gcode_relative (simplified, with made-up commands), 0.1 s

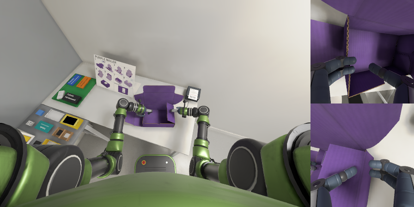R 512 -159 95, 51 46 -73, 25 -89 -38, 24, tips 0 -19 129, 12 21 130, -12 21 131. L 476 67 78, 7 -39 -92, -4 -92 39, 26, tips 0 22 129, 12 -20 130, -12 -22 131. Base. Head 0 60. Camera 98 -1 906, 50 0 -87, 0 -100 0

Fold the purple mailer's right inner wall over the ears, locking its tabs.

T1 G91 G1 X-1.3 Y-0.4 Z-5.0 A-2.7 B-0.1 C-1.8 S26.5
T2 G91 G1 X0.0 Y0.0 Z0.0 A0.0 B0.0 C0.0 S31.4
